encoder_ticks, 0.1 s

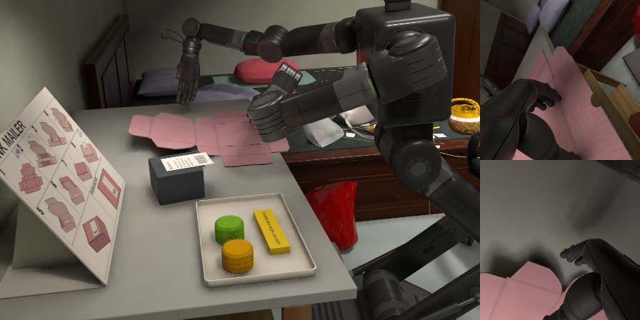R joints 79 32 -18 26 53 -99 75, 638 -394 909, 13 87 -47, 10 -48 -87, 96, tips 15 -12 123, 21 104 125, 4 106 125, -12 107 122, -28 105 102. L joints 71 -9 -90 95 33 -67 22, 356 -242 817, 35 4 -93, -18 98 -3, 84, tips 14 3 124, 21 -96 125, 4 -96 125, -12 -97 122, -28 -97 106. Torso joints 238. Base. Camera 354 1215 1333, 5 -92 -40, -100 -4 -3
2949,2416,1840,2347,2650,924,2899,96,15,-12,123,21,104,125,4,106,125,-12,107,122,-28,105,102,2858,1950,1019,3130,2425,1287,2299,84,14,3,124,21,-96,125,4,-96,125,-12,-97,122,-28,-97,106,238,0,0,2048

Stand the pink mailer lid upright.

2961,2411,1860,2304,2656,915,2981,96,15,-12,123,21,106,125,4,106,125,-12,106,122,-28,104,102,2853,1950,1011,3119,2427,1293,2295,80,20,-1,126,24,-97,125,4,-96,125,-12,-96,122,-28,-97,107,238,0,0,2048
